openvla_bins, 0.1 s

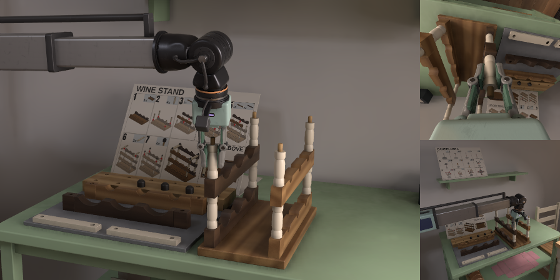R 6 39 1256, 2 90 43, -99 -5 14, 20. Camera 1336, 1 -97 -23

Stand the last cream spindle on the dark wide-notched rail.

128 128 128 128 128 128 97
